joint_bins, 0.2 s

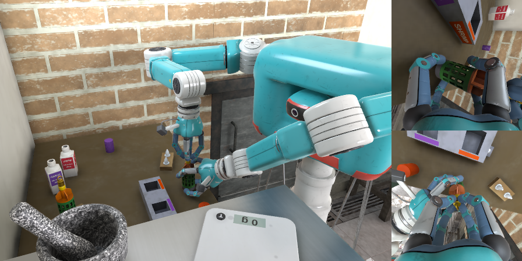R joints 73 57 -62 121 86 -93 -146, 393 -196 120, 2 -1 -100, -73 -69 -1, 9, tips 0 -10 124, 12 0 123, 0 12 124, -11 0 123. L joints 100 6 -115 93 -7 -30 -15, 393 -199 35, 31 -79 -54, 79 -11 61, 57, tips 0 35 123, 36 0 123, 0 -35 123, -35 0 123. Torso joints 369. Base. Camera 850 390 587, -57 -68 -46, -77 64 0

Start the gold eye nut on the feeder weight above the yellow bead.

128 128 128 128 128 128 128 0 128 127 128 128 128 128 128 129 129 128 128 128 127 128 128 127 128 128 128 97 128 126 128 131 128 128 128 130 128 131 128 128 128 128 128 128
